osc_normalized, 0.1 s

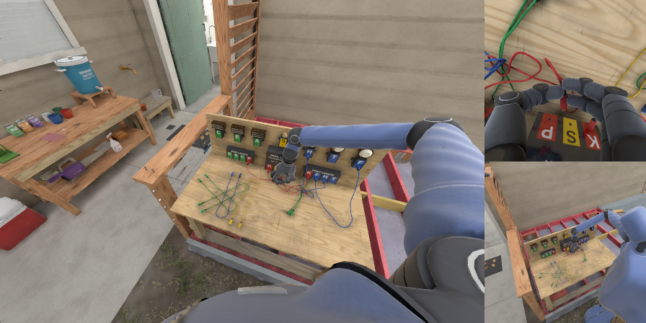R 685 -395 86, 5 0 -100, 29 96 1, 0, tips 0 -13 158, 15 4 160, -15 13 160. Camera 136 -26 911, 68 -15 -72, -21 -98 0

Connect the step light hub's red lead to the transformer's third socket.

[0.035, -0.023, -0.041, 0.000, -0.004, -0.113, 1.00, 0.000, 0.000, 0.000, 0.000, 0.000, 0.000, 0.000, 0.000, 0.000]
